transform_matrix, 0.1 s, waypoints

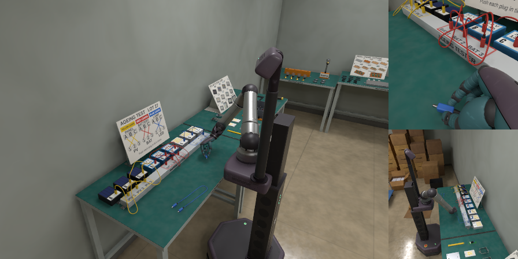R 386 -82 48, -35 49 -80, 82 57 0, 0, tips 16 36 125, 16 59 126, 6 44 66, -10 41 58, -22 40 53. Base. Camera -325 1212 1040, 47 -75 -47, -85 -53 0
matrix: -0.457 0.819 -0.348 0.386 0.654 0.574 0.492 -0.082 0.603 -0.003 -0.798 0.048; gripper: 0.000; thumb: 0.016 0.036 0.125; index: 0.016 0.059 0.126; middle: 0.006 0.044 0.066; ring: -0.010 0.041 0.058; little: -0.022 0.040 0.053
base: 0.000 0.000 0.000

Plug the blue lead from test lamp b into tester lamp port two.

matrix: -0.564 0.776 -0.283 0.408 0.693 0.631 0.349 -0.106 0.450 0.001 -0.893 0.105; thumb: 0.017 0.044 0.122; index: 0.017 0.051 0.124; little: -0.021 0.040 0.054
